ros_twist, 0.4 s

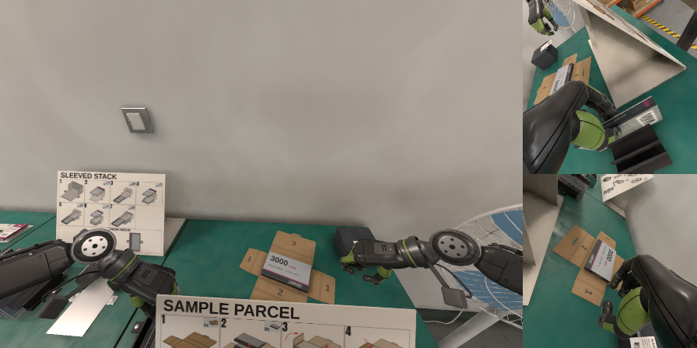R 389 -250 111, 6 13 -99, 40 91 14, 11, tips 17 29 107, 18 65 108, 6 44 74, -10 40 66, -22 39 60. L 300 247 88, -12 0 -99, 4 100 0, 8, tips 15 -33 125, 24 -56 125, 7 -56 126, -10 -40 62, -21 -39 56. Base. Camera 111 2 591, 86 2 -50, 2 -100 0

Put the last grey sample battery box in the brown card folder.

right_twist: {linear: {x: 0.000, y: 0.000, z: 0.000}, angular: {x: 0.00, y: 0.00, z: 0.00}}
right_gripper: {position: 0.011}
right_thumb: {thumb_x: 0.000, thumb_y: 0.000, thumb_z: 0.000}
right_index: {index_x: 0.000, index_y: 0.000, index_z: 0.000}
right_middle: {middle_x: 0.000, middle_y: 0.000, middle_z: 0.000}
right_ring: {ring_x: 0.000, ring_y: 0.000, ring_z: 0.000}
right_little: {little_x: 0.000, little_y: 0.000, little_z: 0.000}
left_twist: {linear: {x: 0.022, y: -0.034, z: 0.119}, angular: {x: -0.01, y: -0.01, z: 0.08}}
left_gripper: {position: 0.000}
left_thumb: {thumb_x: 0.000, thumb_y: 0.000, thumb_z: 0.000}
left_index: {index_x: 0.000, index_y: 0.000, index_z: 0.000}
left_middle: {middle_x: 0.000, middle_y: 0.000, middle_z: 0.000}
left_ring: {ring_x: 0.000, ring_y: -0.001, ring_z: -0.008}
left_little: {little_x: -0.001, little_y: -0.001, little_z: -0.005}
cmd_vel: {linear: {x: 0.000, y: 0.000}, angular: {z: 0.000}}
